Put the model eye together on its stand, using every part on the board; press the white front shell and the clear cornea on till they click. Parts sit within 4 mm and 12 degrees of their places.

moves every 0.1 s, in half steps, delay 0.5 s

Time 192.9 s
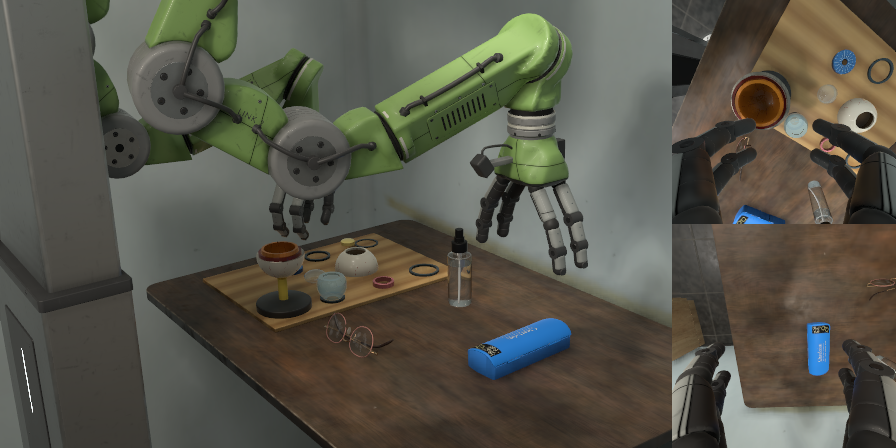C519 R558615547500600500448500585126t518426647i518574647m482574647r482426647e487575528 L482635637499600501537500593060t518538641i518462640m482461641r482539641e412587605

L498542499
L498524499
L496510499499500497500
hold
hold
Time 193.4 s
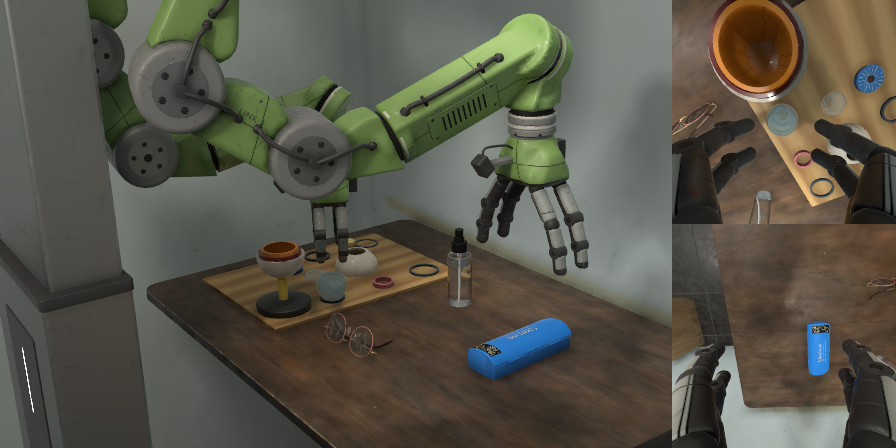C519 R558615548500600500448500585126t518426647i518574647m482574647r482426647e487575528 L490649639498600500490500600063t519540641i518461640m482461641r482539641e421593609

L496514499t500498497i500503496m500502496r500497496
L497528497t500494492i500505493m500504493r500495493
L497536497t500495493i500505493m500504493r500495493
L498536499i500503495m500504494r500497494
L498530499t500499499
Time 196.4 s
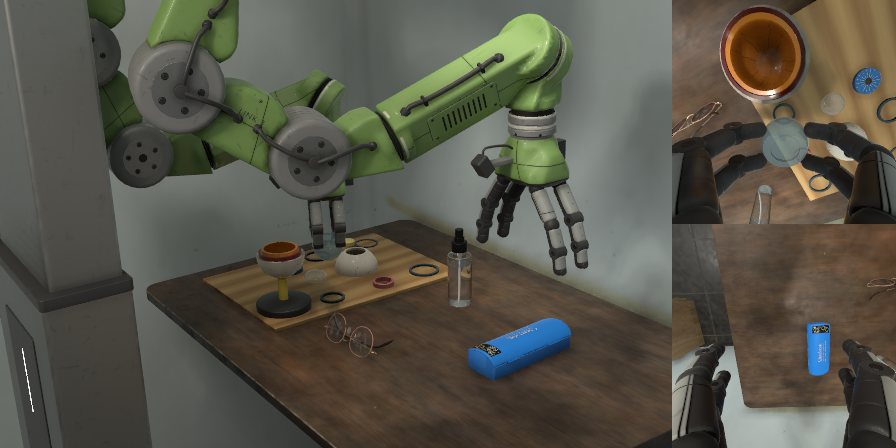C519 R558615548500600500448500585126t518426647i518574647m482574647r482426647e487575528 L489642639500600500493500600035t519527631i518475631m482475631r482527631e419592608

L454520486
L475514494
hold
hold
hold
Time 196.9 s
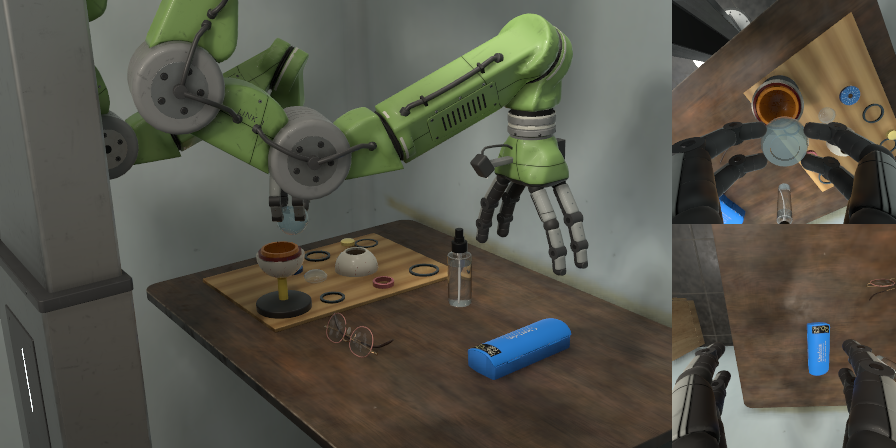C519 R558615547500600500448500585126t518426647i518574647m482574647r482426647e487575528 L474631634500600501507499600035t519526631i518475631m482475631r482526631e408587603

L497512497
L497528497
L497536497
L498536499
L498530499
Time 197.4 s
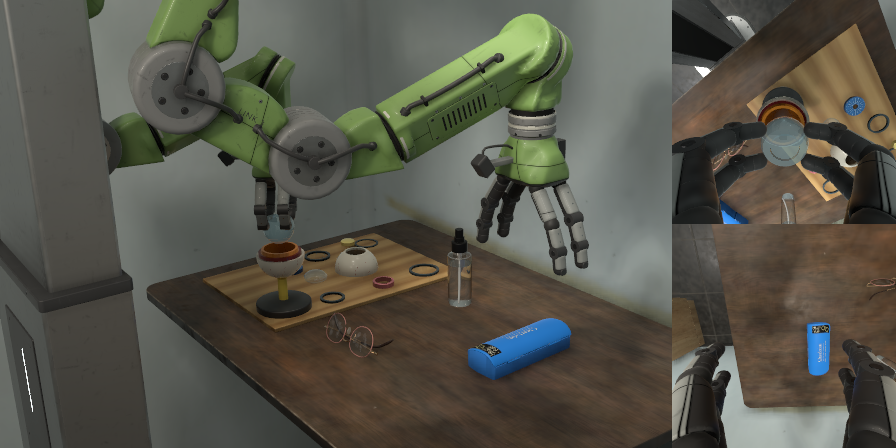C519 R558615548500600500448500585126t518426647i518574647m482574647r482426647e487575528 L469634633499600500507500600035t519526631i518475631m482475631r482526631e402587600

L498520499
L498510499
hold
hold
hold
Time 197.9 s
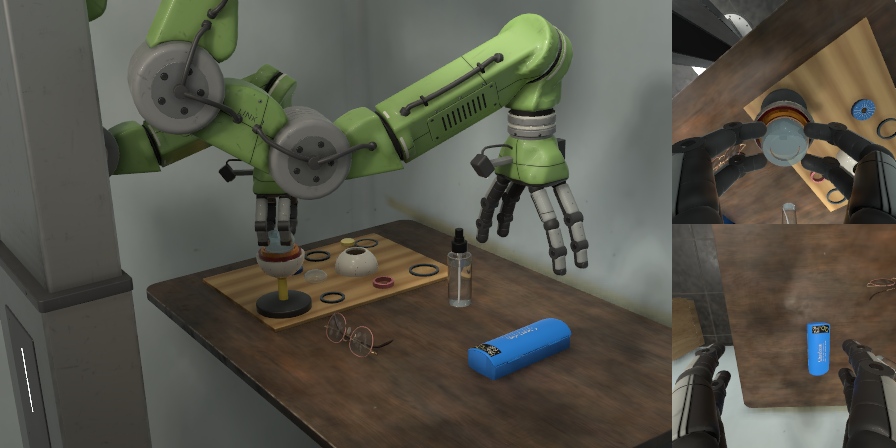C519 R558615548500600500448500585126t518426647i518574647m482574647r482426647e487575528 L469641632499600500507500600035t519526631i518475631m482475631r482526631e401589599

Lt500497499i500506498m500505498r500494498
L500496500t500501500i500501500m500501500r500499500
Li500499500m500499500r500501500
L500492500t500502500i500498500m500498500r500502500
L506480506t500504500i500494500m500495500r500504500
L515466518m500495500r500504500
L538470538499502496500
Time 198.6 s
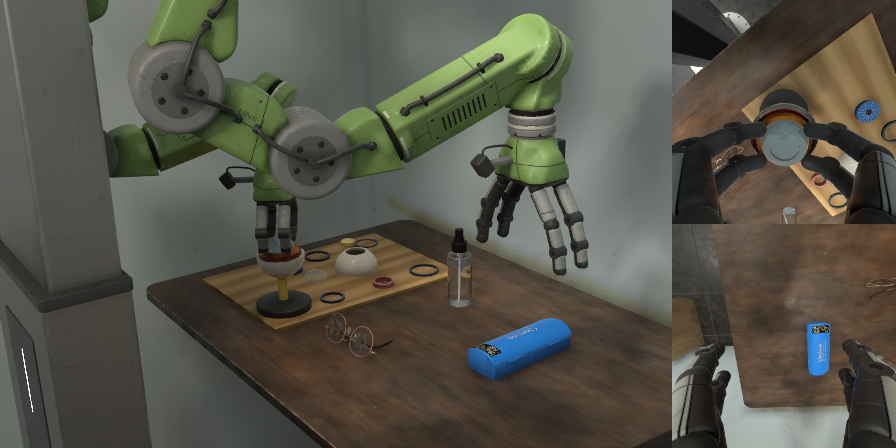C519 R558615548500600500448500585126t518426647i518574647m482574647r482426647e487575528 L469643632499600500507500600035t519526631i518475631m482475631r482526631e400589599

L555482557500502494500t499501500
L559492575500502494500
L553496586500504494500
L545498591499504491500
L536498594501504492500
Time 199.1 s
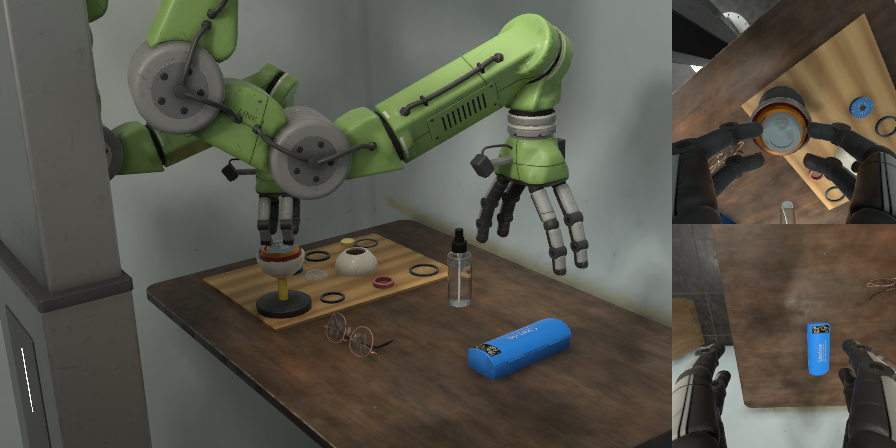C519 R558615548500600500448500585126t518426647i518574647m482574647r482426647e487575528 L470640633499600501507500600042t519530631i518471631m482472631r482529631e403589600

L528500598501502492500
L523504599501502492500
L524512597501504492500
L527522596501504492500
L529534590501502492500
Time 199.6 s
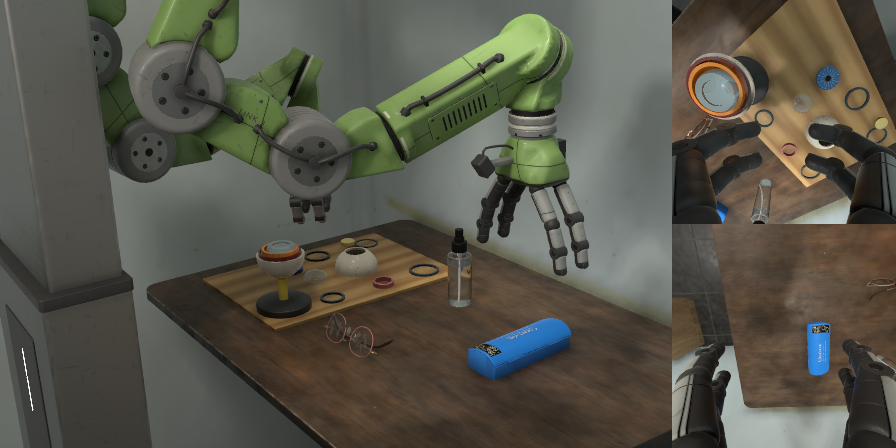C519 R558615548500600500448500585126t518426647i518574647m482574647r482426647e487575528 L485637653505600499510501600046t518531631i518469631m482469631r482531631e421590609

L529546584503502492500
L527554575503502492500
L526558568501502492500
L523556556501502492500
L520552547
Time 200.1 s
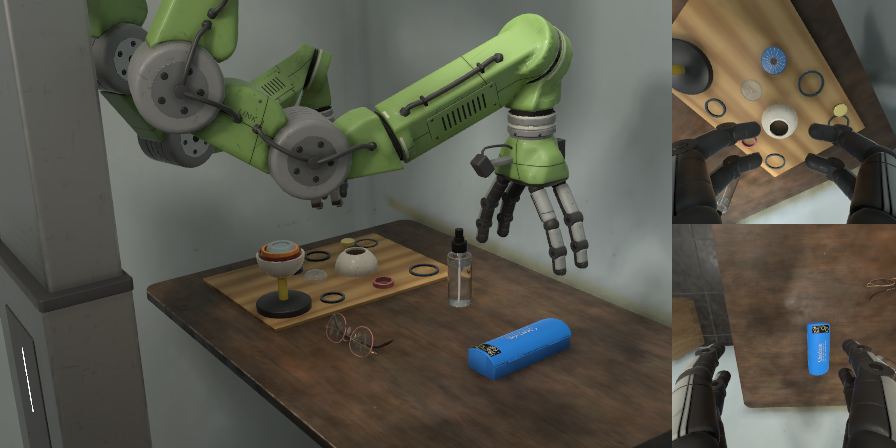C519 R558615548500600500448500585126t518426647i518574647m482574647r482426647e487575528 L492640679511599497513501599046t518531631i518469631m482469631r482531631e434589624

L518542536503500497500
L514532526
L508518513
hold
L499498497
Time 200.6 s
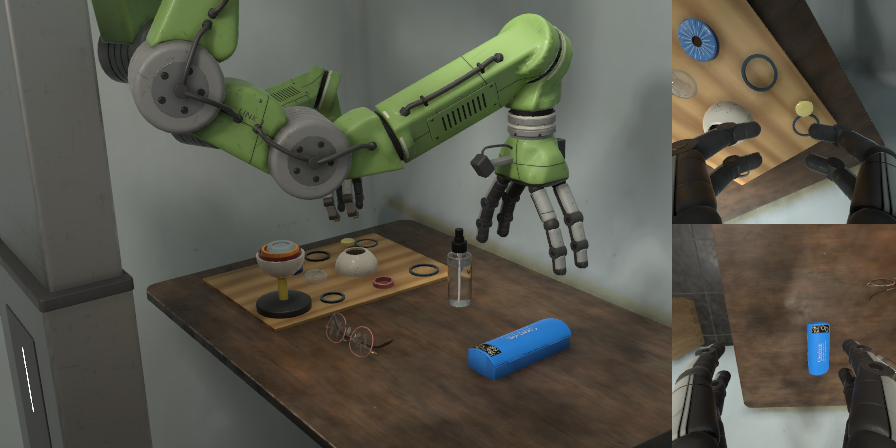C519 R558615548500600500448500585126t518426647i518574647m482574647r482426647e487575528 L499653699517598496515501599046t518531631i518469631m482469631r482531631e443587639

hold
hold
hold
L499512497t500496500i500503500m500503500r500496500
L499526497t500499500i500504499m500504499r500496499
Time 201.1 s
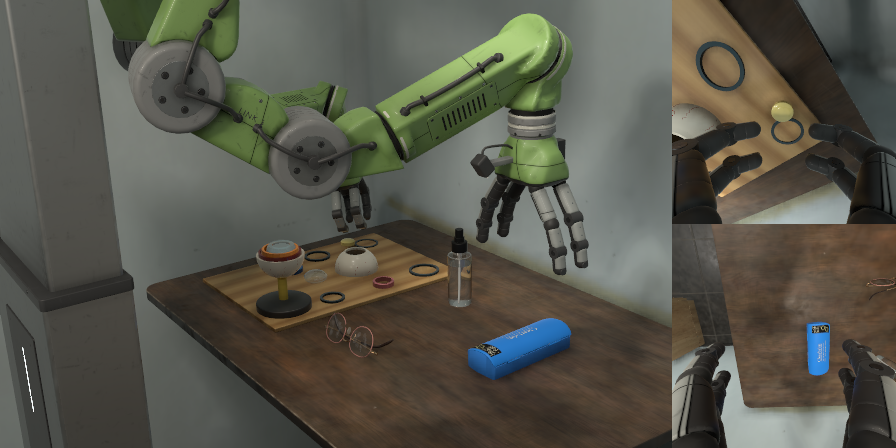C519 R558615548500600500448500585126t518426647i518574647m482574647r482426647e487575528 L502661705518598497516500599046t518531631i518469631m482469631r482531631e447584645

L499534496t500497500i500502500m500502500r500498500
L499532497t500498499i500503499m500502499r500497499
L499526497t500495499i500506498m500506498r500493498
L498518499t500499500i500501500m500500501r500499500
Lt500501501i500498501m500499501r500502501e502504501
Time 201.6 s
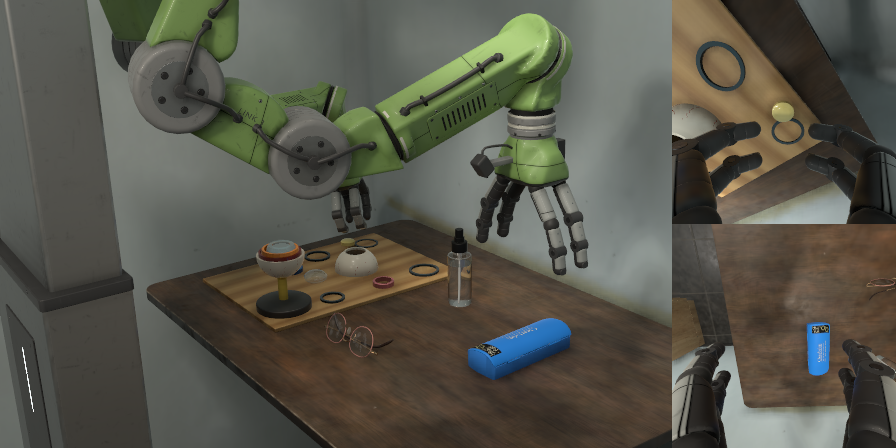C519 R558615548500600500448500585126t518426647i518574647m482574647r482426647e487575528 L502661705518598497515500599044t518530631i518470631m482470631r482530631e447584645

Li500497501
Lm500499500
hold
Lt500496500i500503500m500503500r500497500
Lt500490500i500508500m500509500r500491500
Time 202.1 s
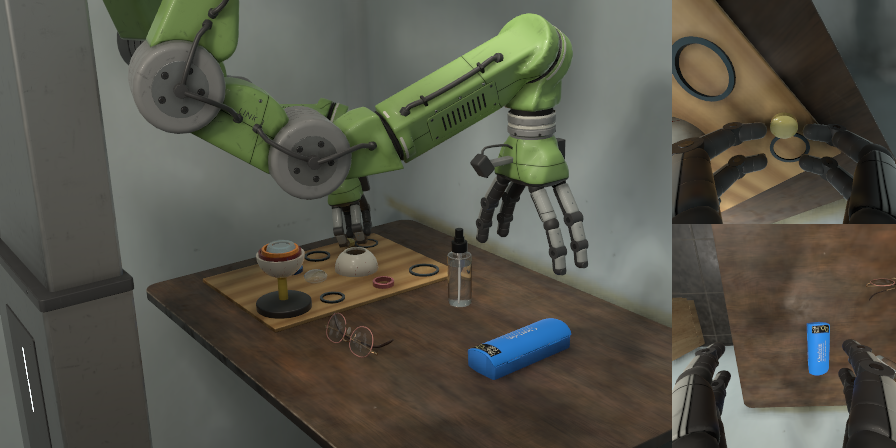C519 R558615548500600500448500585126t518426647i518574647m482574647r482426647e487575528 L502669705518598497515500599034t518526630i518475629m482475629r482524630e448583647

Lt500488500i500512500m500512500r500488500
Lt500501499i500501499m500501499r500498499
Lt500501498i500503498m500502498r500498498
Lt500498497i500506496m500503497r500496497
L499496497t500495498i500508497m500507497r500493497
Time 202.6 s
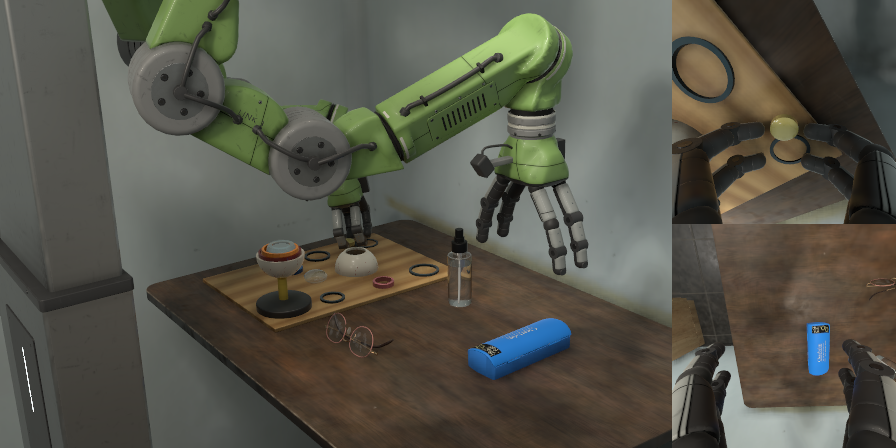C519 R558615548500600500448500585126t518426647i518574647m482574647r482426647e487575528 L502670705518598497515500599035t518525631i518474630m482475630r482526631e448584646

L497480495t500494499i500508498m500506498r500494498
L495458490500502500500m500505499r500496499
L489436477500506500500t500493498i500508498r500497500
L483424463500510500500i500509497m500502500
L480420447500512500500
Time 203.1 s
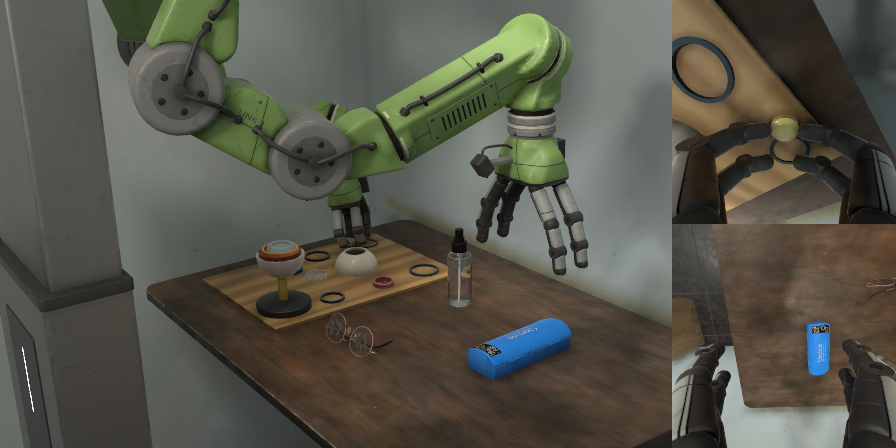C519 R558615548500600500448500585126t518426647i518574647m482574647r482426647e487575528 L502670705518598497515500599024t518520629i518480629m482483628r482516628e448584646

L477420437499514502500
L476426426497516501500
L479436419497516501500
L486450411497516501500
L492460404497516501500
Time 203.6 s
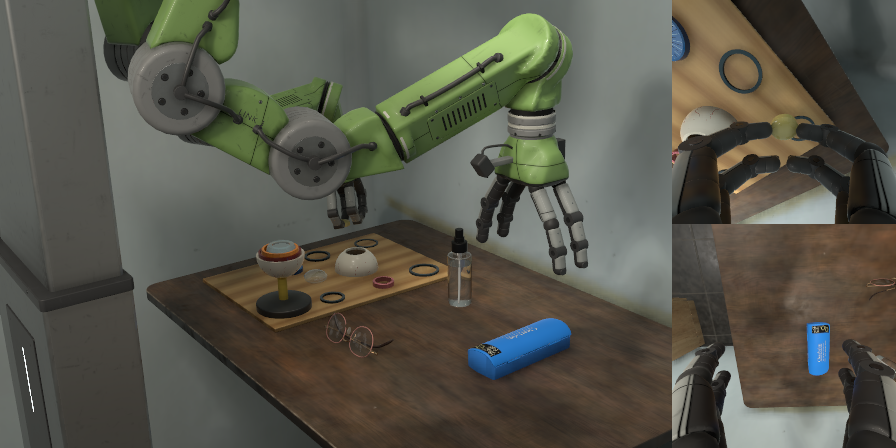C519 R558615548500600500448500585126t518426647i518574647m482574647r482426647e487575528 L500656699518598497520499598022t518519631i518481630m482489627r482511627e444587640

L499472398497516501500
L504484394497516501500
L505494392497516501500
L498498394498514499500
L482500397498514499500
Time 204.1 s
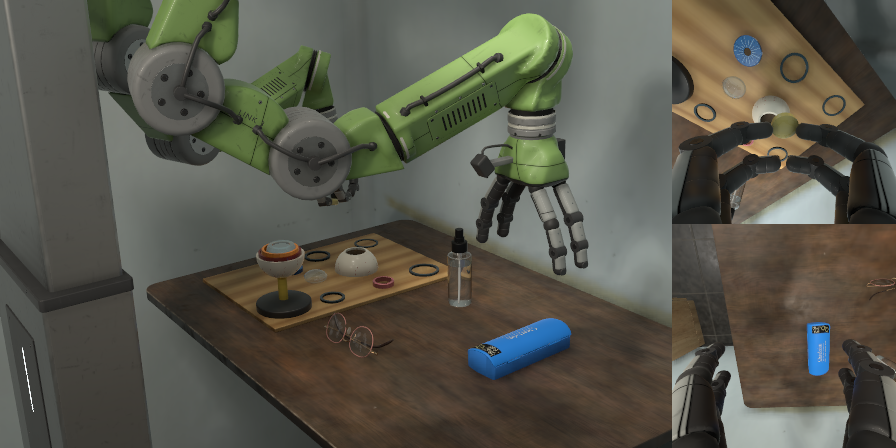C519 R558615548500600500448500585126t518426647i518574647m482574647r482426647e487575528 L495639679518598495533499595021t518519631i518481630m482490627r482510627e435590626

L463502403498516499500
L444500416497516501500
L431500430497514501500
L427500448498512499500
L431502462498508499500
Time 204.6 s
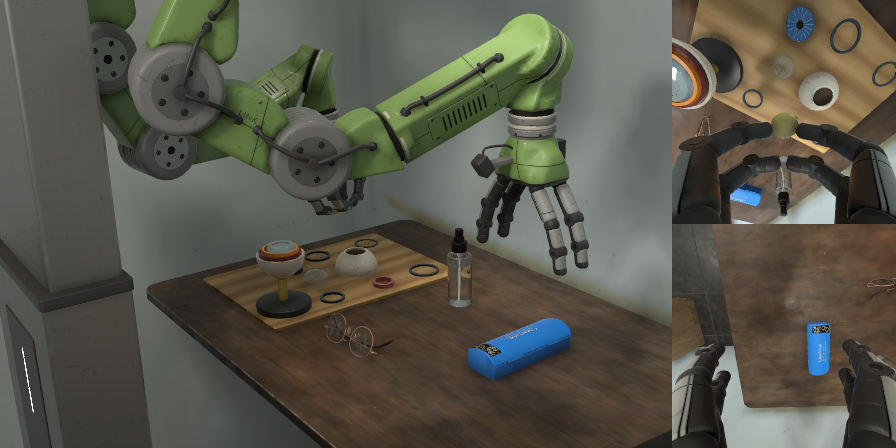C519 R558615548500600500448500585126t518426647i518574647m482574647r482426647e487575528 L496636652517598493545499589021t518519631i518481630m482490627r482510627e426591613

L443502474
L456502481
L476500490
L491500497
hold
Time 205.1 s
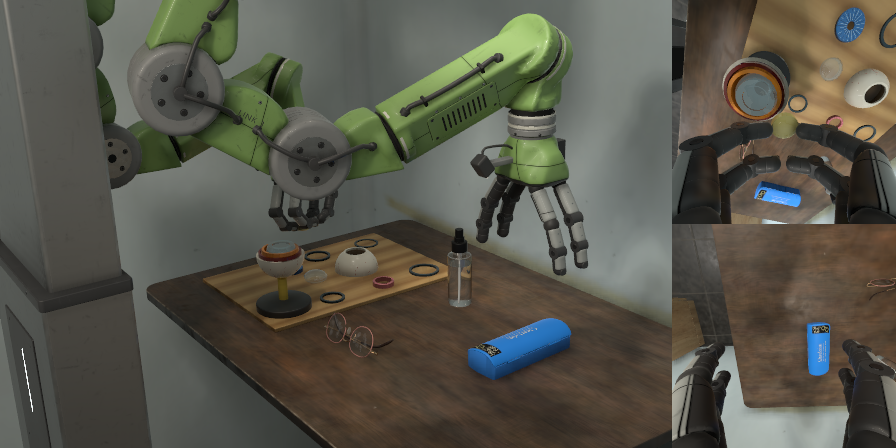C519 R558615547500600500448500585126t518426647i518574647m482574647r482426647e487575528 L481636633516598491555499583021t518519631i518481630m482490627r482510627e408590601

hold
L499510497
L497520497
L495522496
L498518499
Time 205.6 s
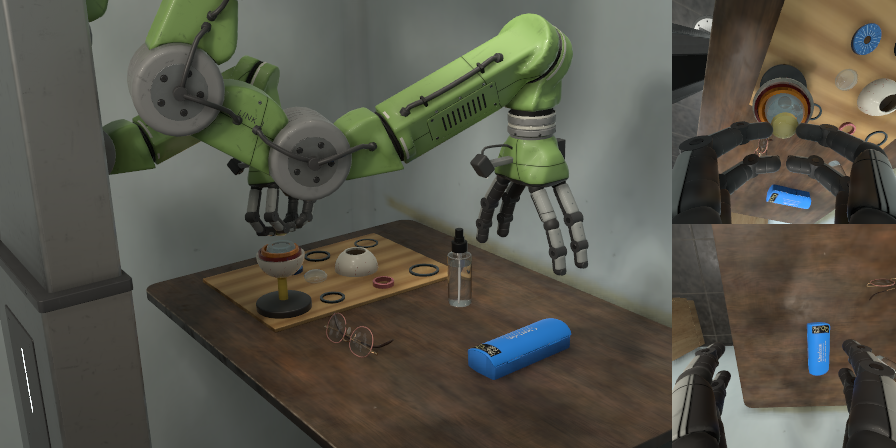C519 R558615547500600500448500585126t518426647i518574647m482574647r482426647e487575528 L473636630516598490556500583021t518519631i518481630m482490627r482510627e400588595

L498510499
hold
hold
Lt500497498i500504498
Lt500501500i500501500
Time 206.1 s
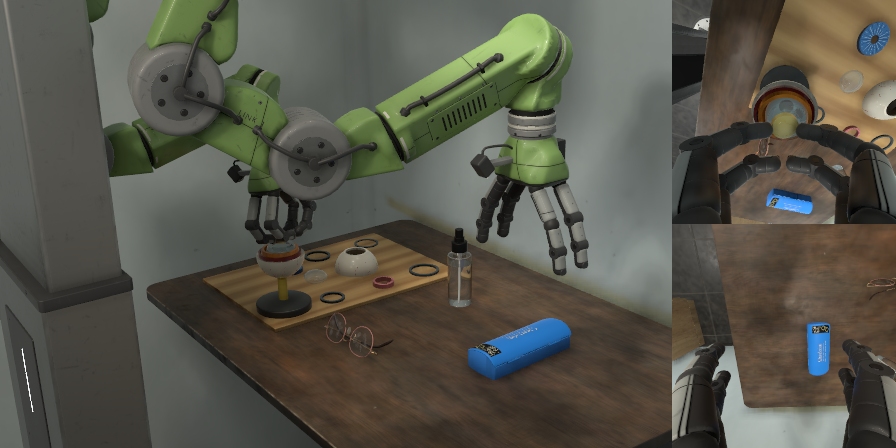C519 R558615548500600500448500585126t518426647i518574647m482574647r482426647e487575528 L473640629515598490556500583021t518519631i518481630m482490627r482510627e399588595

Li500499500m500499500r500501500
Lt500502500i500498500m500498500r500502500
Lt500502500i500497500m500497500r500503500
Lt500504500i500495500m500493501r500508501
Lt500505499i500493500m500489502r500512502
Li500496500m500490503r500511502
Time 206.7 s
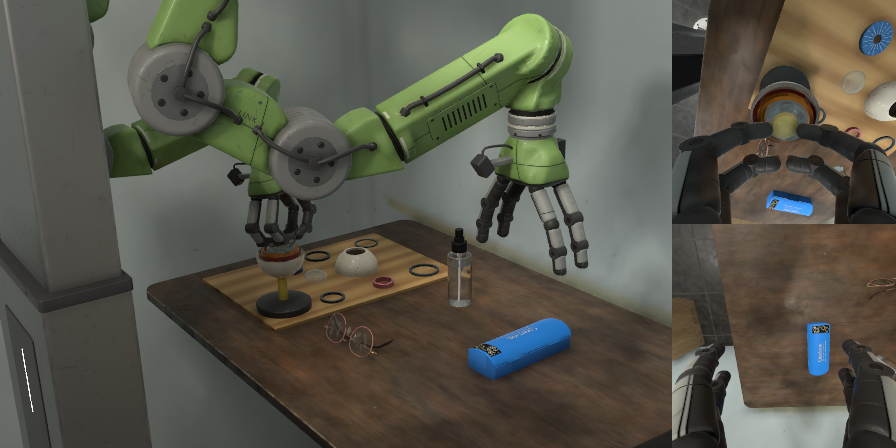C519 R558615548500600500448500585126t518426647i518574647m482574647r482426647e487575528 L473641629516598490556500583022t518519631i518481630m482490627r482510627e399589595

Lm500493503r500507502
hold
Lm500498501
hold
Lt500499500m500499500
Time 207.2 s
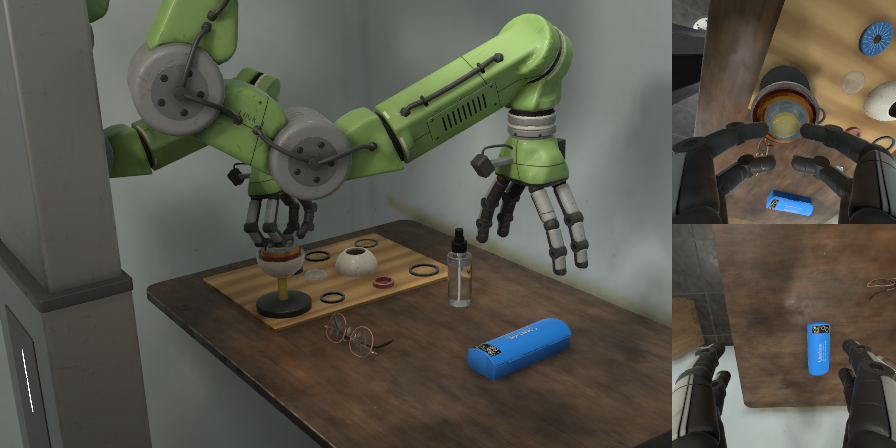C519 R558615548500600500448500585126t518426647i518574647m482574647r482426647e487575528 L473641629516598490556500583032t518524631i518476631m482483628r482518628e399589595

L498496499
L505486504500502500500
L514472509501504503500
L534470518503508503500
L559480531504514506500
L573504540506518508500
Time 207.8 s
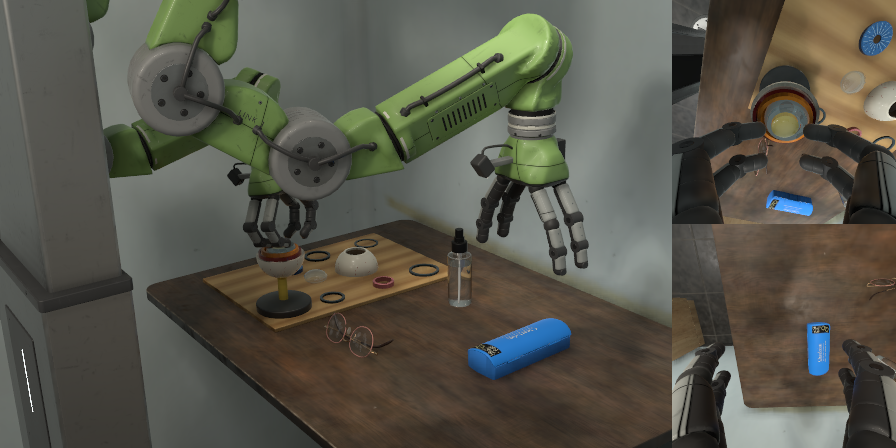C519 R558615548500600500448500585126t518426647i518574647m482574647r482426647e487575528 L473641629516598490556500583035t518526630i518474631m482475631r482525630e399589595

L576530543508520509500
L573550540508522509500
L569558538508522507500
L566560535511520506500
L562560534511520506500
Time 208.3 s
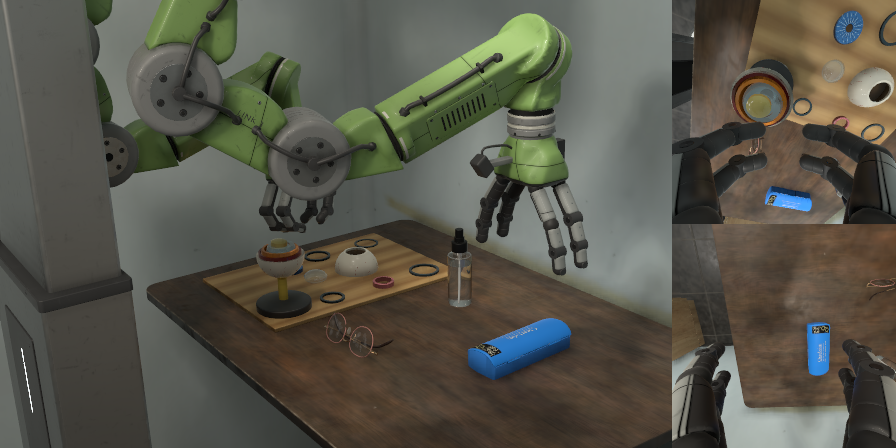C519 R558615547500600500448500585126t518426647i518574647m482574647r482426647e487575528 L482636635512599491562500578035t518525630i518474631m482475631r482525630e407590601

L557556532509518503500
L549550529506512502500
L541542522504508499500
L532534517
L521522512
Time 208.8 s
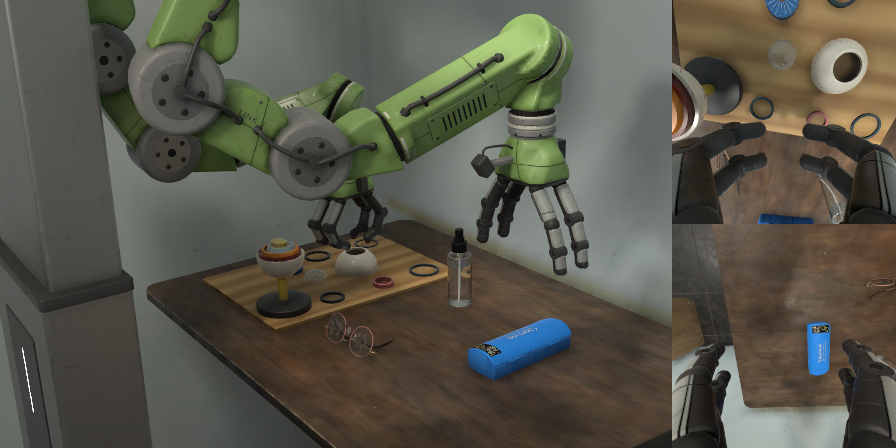C519 R558615548500600500448500585126t518426647i518574647m482574647r482426647e487575528 L501649645502600497576501565035t518525630i518474631m482475631r482525630e428592612

hold
hold
L496500499
hold
L498508499
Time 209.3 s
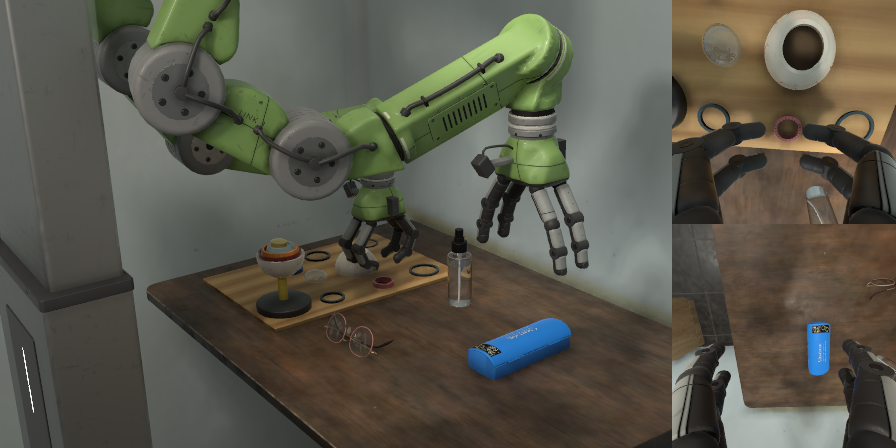C519 R558615548500600500448500585126t518426647i518574647m482574647r482426647e487575528 L511660651499600500581501558035t518525630i518474631m482475631r482525630e442592619

L498520499
L496530499
L496532499
L498528499
L498524499
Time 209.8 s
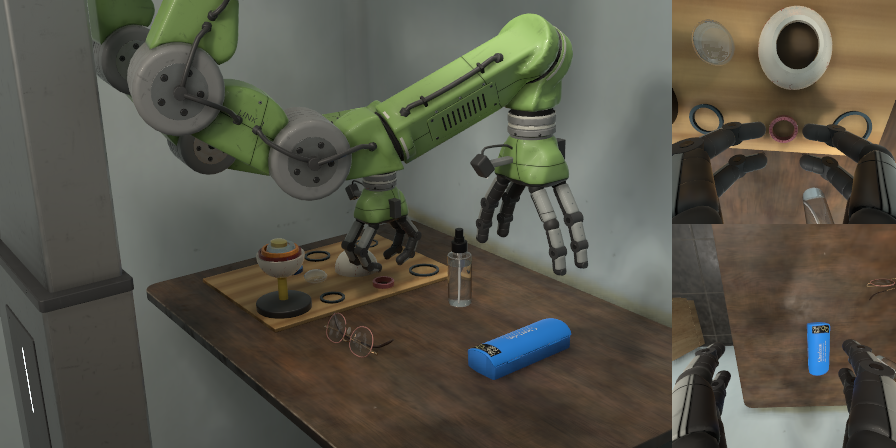C519 R558615547500600500448500585126t518426647i518574647m482574647r482426647e487575528 L513661652500600501581500558035t518525630i518474631m482475631r482525630e443591619

L498514499
L498506499
hold
hold
L498498499
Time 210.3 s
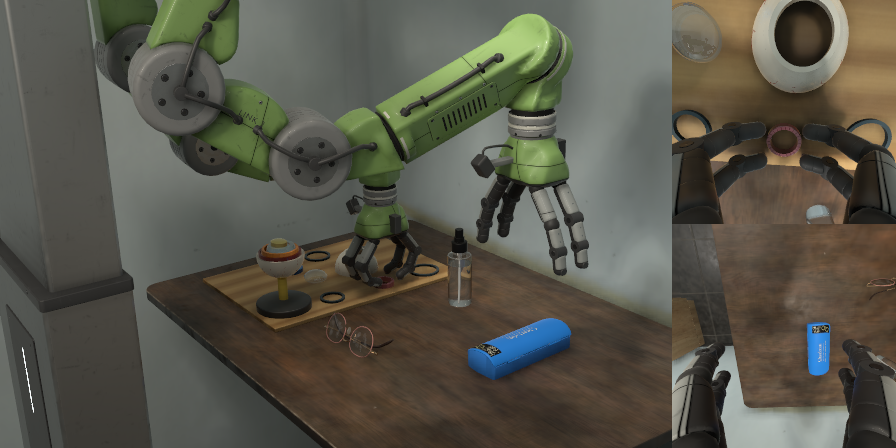C519 R558615548500600500448500585126t518426647i518574647m482574647r482426647e487575528 L513668652500600500581500559035t518525630i518474631m482475631r482525630e444592619

Lt500495500i500506500m500506500r500495500
Lt500489500i500511500m500511500r500489500
Lt500489500i500512500m500512500r500488500
Lt500492500i500510500m500505500r500490500
Lt500503499i500501498m500504497r500498498
Lt500502497i500505495m500508494r500495495
Lt500499496i500507494m500511493r500492494
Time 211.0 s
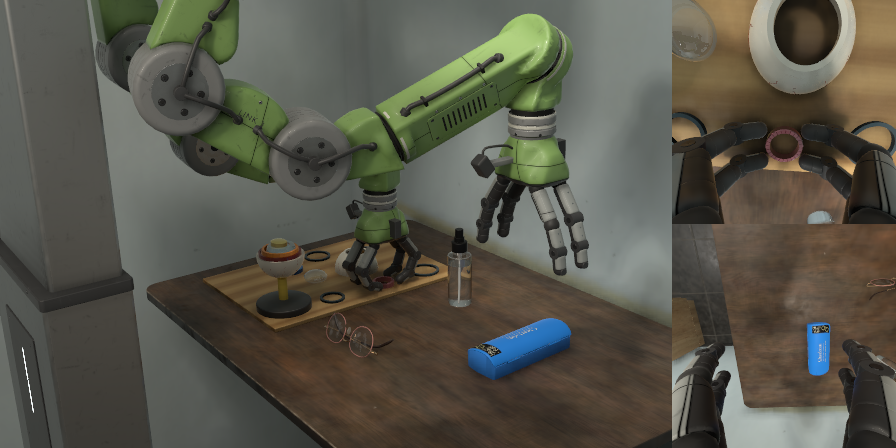C519 R558615548500600500448500585126t518426647i518574647m482574647r482426647e487575528 L513671652500600501581500559029t518522630i518477631m482478631r482522630e444592619

Lt500499498i500505497m500508496r500493496
L494490498m500507497
L487472495500502500500r500492496
L472452488500506500500r500491496
L454436480500510500500t500498499i500505498
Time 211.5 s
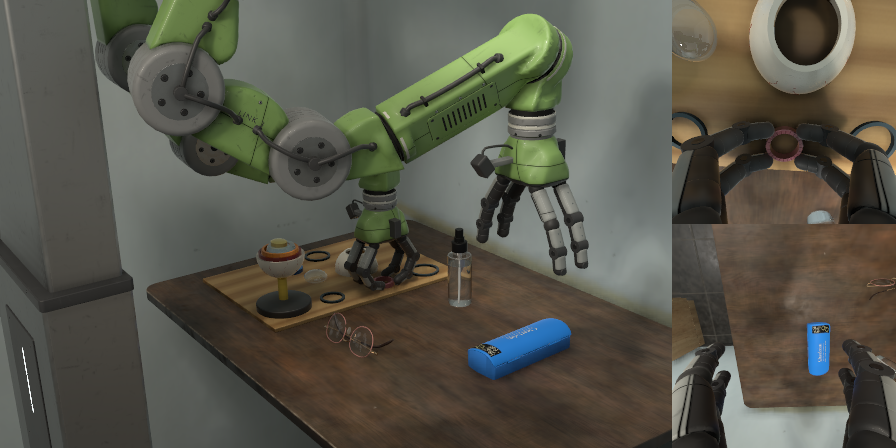C519 R558615548500600500448500585126t518426647i518574647m482574647r482426647e487575528 L512671652500600501581500559020t518520630i518483630m482481631r482520631e444592619

L439428473500514500500m500508496
L430424470499514502500
L426424469499516502500
L426426469499516502500
L424430468499516502500
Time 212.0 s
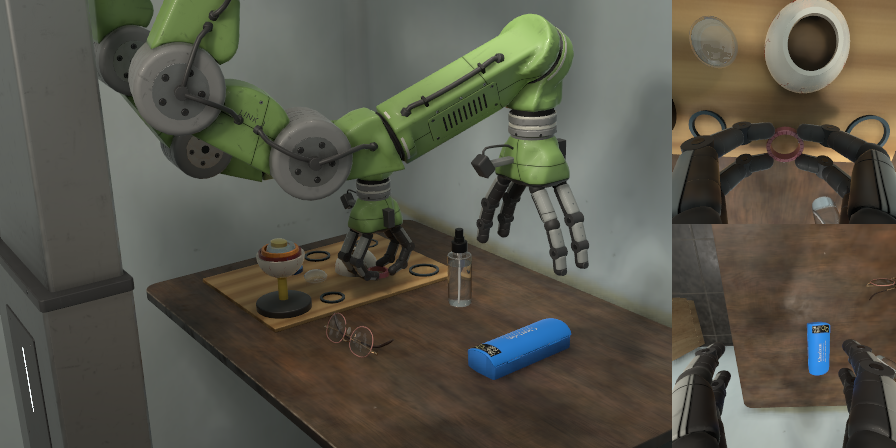C519 R558615548500600500448500585126t518426647i518574647m482574647r482426647e487575528 L509664650500600501583499556020t518520629i518483629m482482630r482520631e440593618

L421438467499516504500r500490495
L419452466499514504500
L424470468499510502500
L433484473499506502500
L444494477
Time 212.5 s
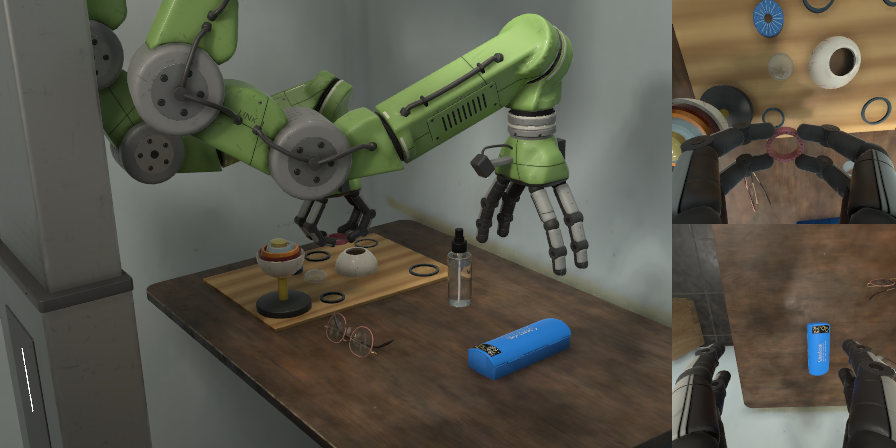C519 R558615547500600500448500585126t518426647i518574647m482574647r482426647e487575528 L491644642501600501589498545020t518520629i518483629m482482630r482520631e423592610

L462498483
L482500492
hold
hold
hold
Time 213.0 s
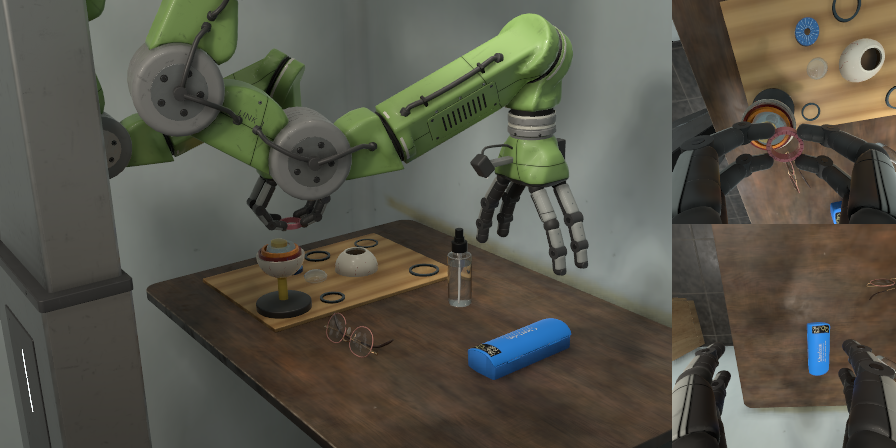C519 R558615547500600500448500585126t518426647i518574647m482574647r482426647e487575528 L473635634501600501593499536020t518520629i518483629m482482630r482520631e405587601

hold
L496518499
L494534498
L496536499
L498528499
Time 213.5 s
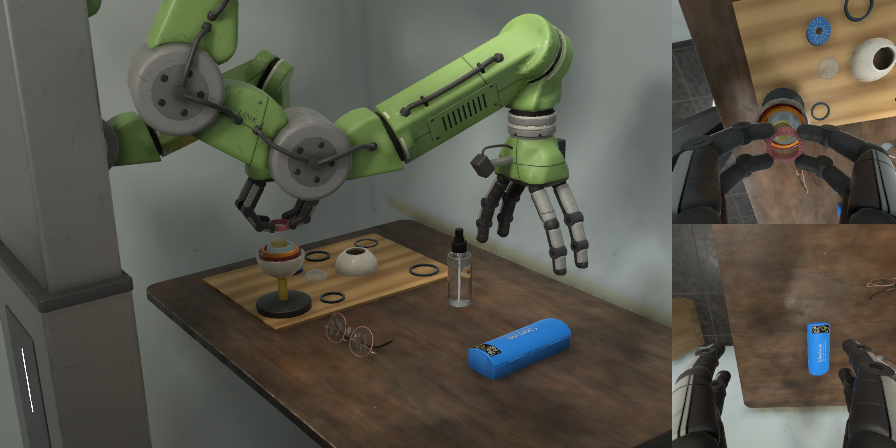C519 R558615548500600500448500585126t518426647i518574647m482574647r482426647e487575528 L469635633500600501593500536020t518520629i518483629m482482630r482520631e401586599

L498516499
hold
hold
Li500504499m500506497r500492497
L498498499t500499500i500501500m500502499r500497499
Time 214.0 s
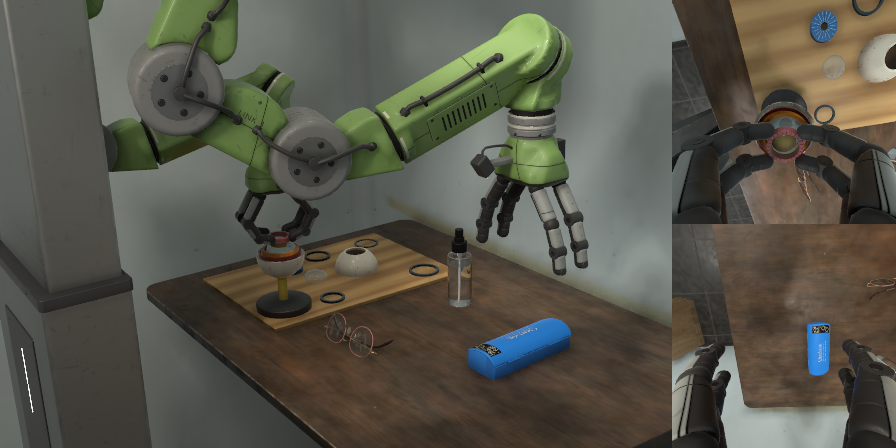C519 R558615548500600500448500585126t518426647i518574647m482574647r482426647e487575528 L469640633500600501593500536020t518520629i518483629m482482630r482520631e400587599

L498496499t500501500i500499500m500499500r500501500
L498492499t500502500
L500476500t500503500i500498500m500498500r500503500
L505458504t500503500i500497500m500497500r500503500
L521452520500502500500t500506500i500492500m500492500r500507500
L540462539500504500500t500507501i500490501m500491500r500507500
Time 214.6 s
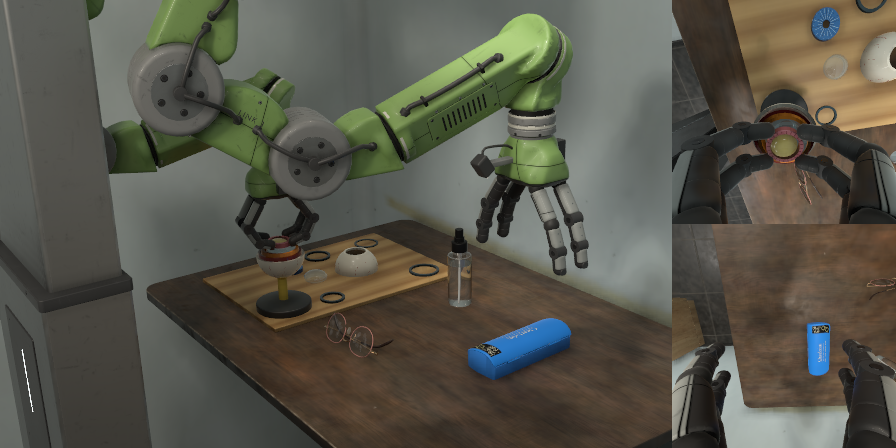C519 R558615548500600500448500585126t518426647i518574647m482574647r482426647e487575528 L469642633500600501593500536020t518520629i518483630m482482630r482520631e400587599

L555494555500508500500
L559528562500508500500
L551550568500510500500i500498500
L533558570502510501500
L509562573503510499500
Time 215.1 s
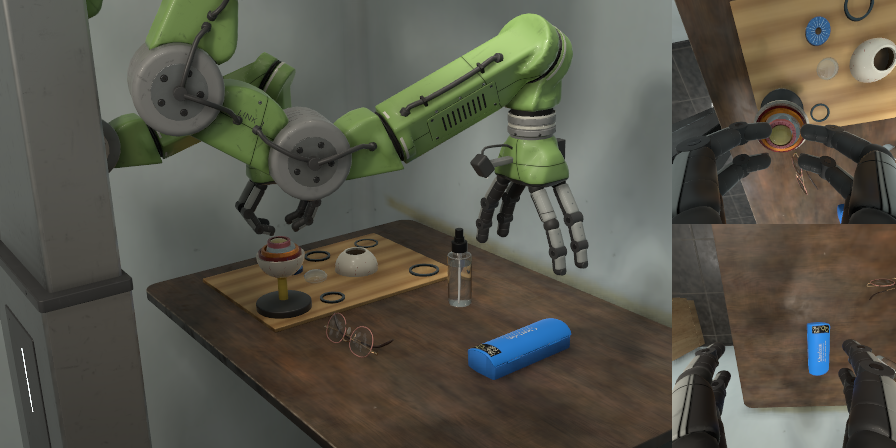C519 R558615547500600500448500585126t518426647i518574647m482574647r482426647e487575528 L471635634500600501593499536029t518524629i518479630m482477631r482524631e403586600

L486562573503510499500
L466558569501510498500
L455554565501510498500
L454548556503508499500
L459540547
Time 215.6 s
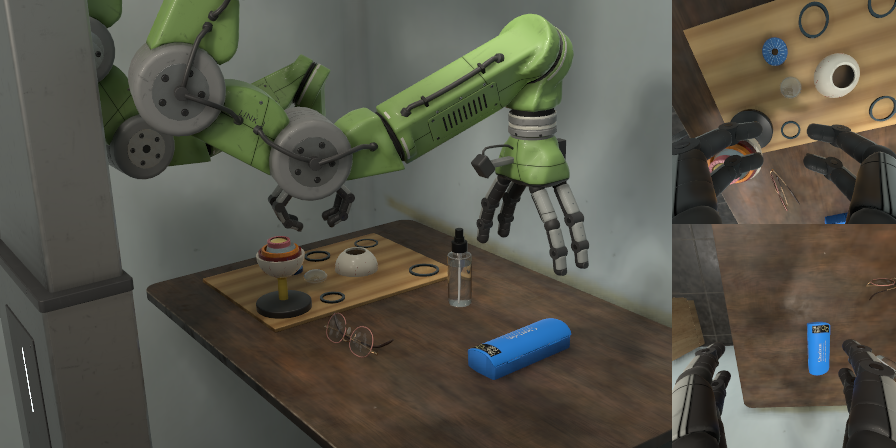C519 R558615548500600500448500585126t518426647i518574647m482574647r482426647e487575528 L484642651499600500596501528042t518530630i518471631m482471631r482529631e420589608

L464532536503502499500
L472524526
L484512516
L492504504
hold
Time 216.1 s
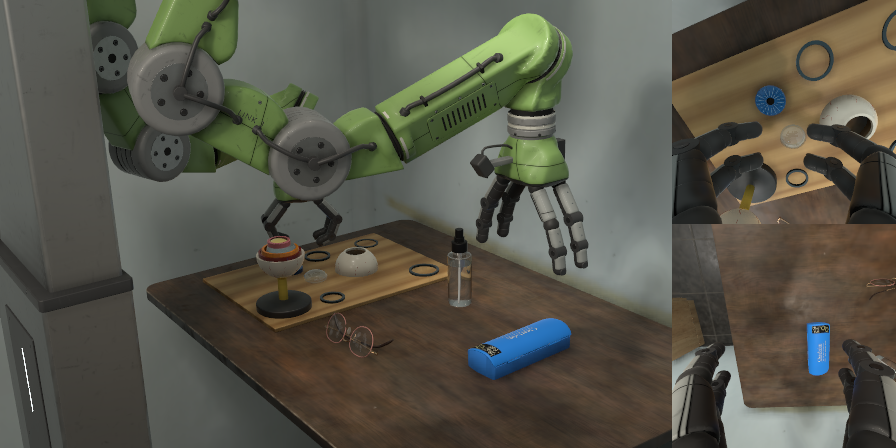C519 R558615548500600500448500585126t518426647i518574647m482574647r482426647e487575528 L476656668500600499598500520043t518530630i518471631m482471631r482529631e424592612

hold
L499512497
L497526497
L497534497
L498532499
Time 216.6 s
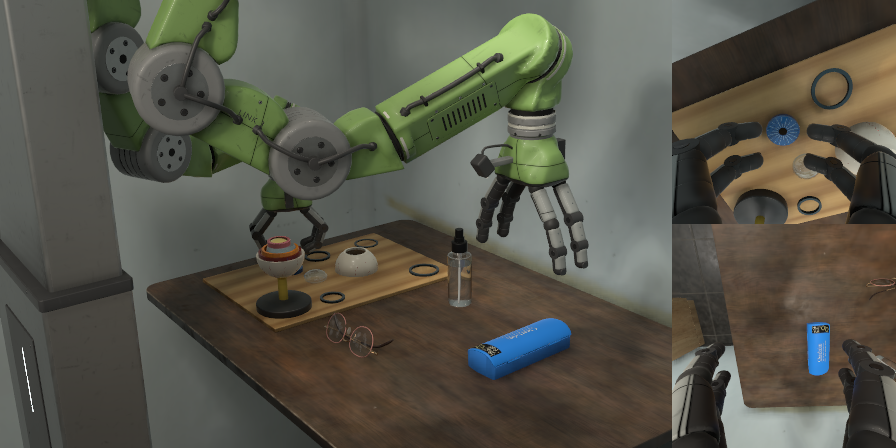C519 R558615548500600500448500585126t518426647i518574647m482574647r482426647e487575528 L470662674500600500598500519043t518530630i518471631m482471631r482529631e424593613

L498526499
L499520497
hold
L498502499
hold
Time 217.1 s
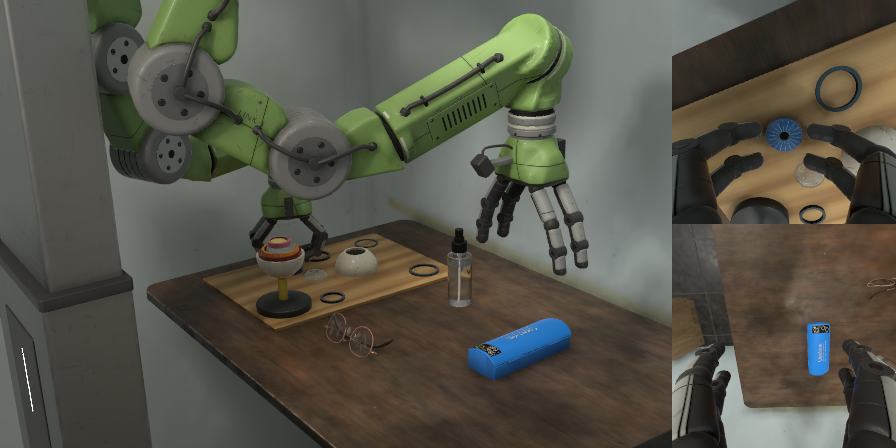C519 R558615548500600500448500585126t518426647i518574647m482574647r482426647e487575528 L470666674500600500598500519043t518530630i518471631m482471631r482529631e424593613

hold
Lt500496500i500503500m500503500r500497500
Lt500490500i500508500m500508500r500491500
Lt500488500i500512500m500512500r500488500
Lt500491500i500511500m500511500r500489500
Lt500505499i500501499m500501499r500499499
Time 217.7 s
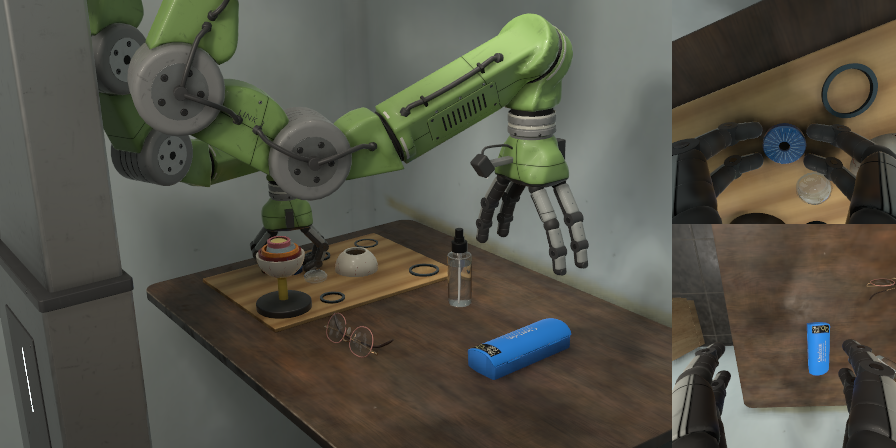C519 R558615548500600500448500585126t518426647i518574647m482574647r482426647e487575528 L470671674500600501598500519043t518530630i518471631m482471631r482529631e424594613

Lt500503498i500504497m500505497r500496497
Lt500500497i500507496m500508495r500492495
Lt500496498i500509496m500510496r500489495
Lm500509496r500489495
Lt500498500i500507497m500508497r500490496
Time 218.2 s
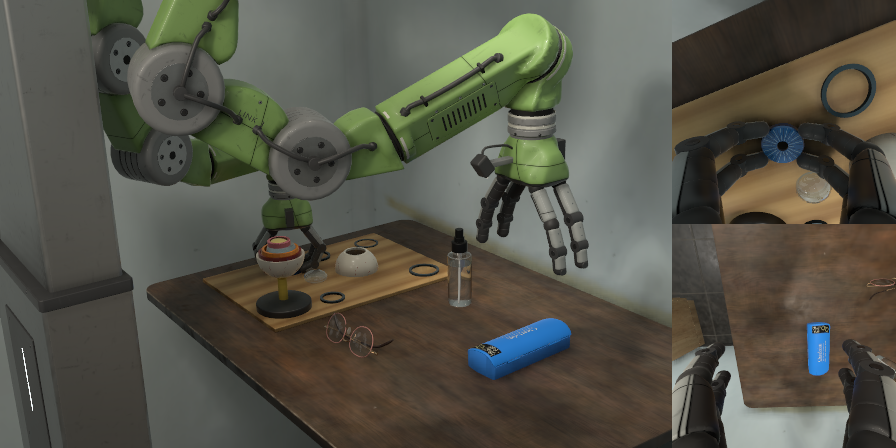C519 R558615547500600500448500585126t518426647i518574647m482574647r482426647e487575528 L470670674500600501598500519028t518521632i518477632m482476633r482522633e424594613

L501496498t500499500i500506498m500506498r500492497
L501480498
L502460494m500506497
L510440482500504500500
L522428465500506500500r500491496
L534428448500510500500t500498499i500507497m500507497r500490496
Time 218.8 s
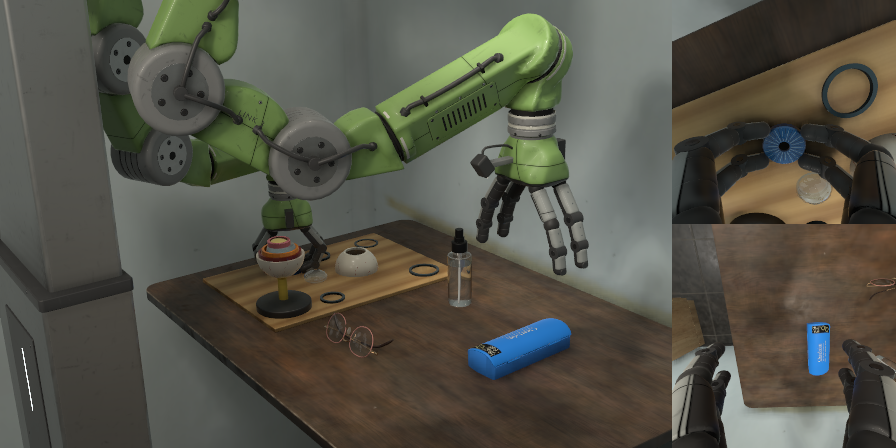C519 R558615548500600500448500585126t518426647i518574647m482574647r482426647e487575528 L470670674500600501598500519029t518523630i518478630m482477631r482523631e424594613

L541434436499514502500m500508497r500489495
L546440427497516501500t500497498i500508496
L545444422498514499500
L530446419498514499500
L509444417498516499500
